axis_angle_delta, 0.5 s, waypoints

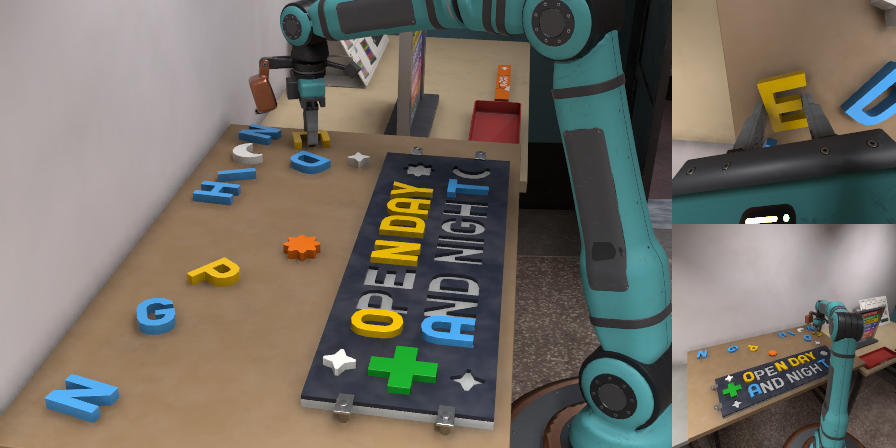R 645 -426 21, 0 0 -100, -25 97 0, 46. Base. Camera 419 1253 718, 9 -88 -47, -99 -10 0

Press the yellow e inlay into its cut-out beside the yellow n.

position: 0.0 0.1 1.9; rotation: 0.24 0.21 0.95 0.5; gripper: 3.3
